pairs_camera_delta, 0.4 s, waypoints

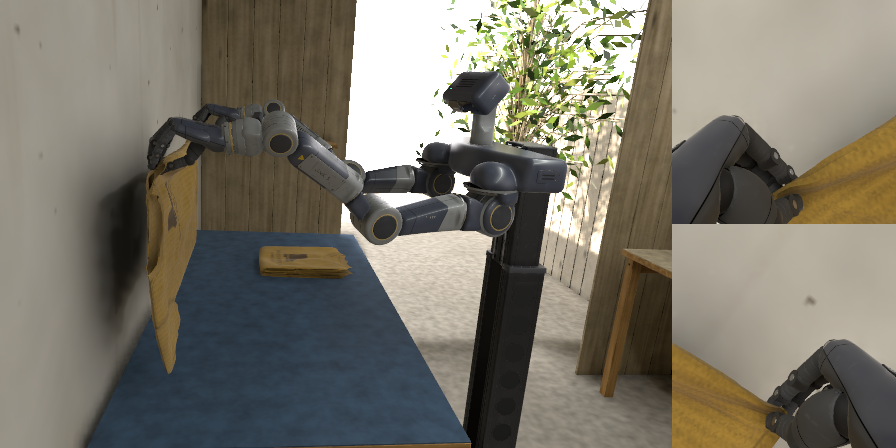R -413 -271 1596, -74 67 8, -66 -70 -27, 0, tips 16 36 125, 22 51 126, 5 52 126, -12 47 122, -28 49 110. L -335 -115 1004, -74 66 8, 66 70 27, 0, tips 15 -31 123, 21 -47 124, 3 -45 125, -12 -47 122, -27 -49 109. Base. Camera 1494, 7 -97 -25

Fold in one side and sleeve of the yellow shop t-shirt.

R: position x=+33 y=+25 z=+11 rotation rx=+0.5 ry=+0.3 rz=-0.8 thumb thumb_x=+3 thumb_y=+36 thumb_z=-18 index index_x=-4 index_y=-22 index_z=-11 middle middle_x=+0 middle_y=-12 middle_z=-7 ring ring_x=+0 ring_y=+0 ring_z=+0 little little_x=+1 little_y=+0 little_z=+0 | L: position x=+34 y=+25 z=+12 rotation rx=+0.3 ry=+0.3 rz=-1.3 thumb thumb_x=+4 thumb_y=-32 thumb_z=-14 index index_x=-3 index_y=+18 index_z=-9 middle middle_x=+2 middle_y=+8 middle_z=-5 ring ring_x=+0 ring_y=+0 ring_z=+0 little little_x=+0 little_y=+0 little_z=+0 | base forward=+0 left=+0 turn_left=+0.0
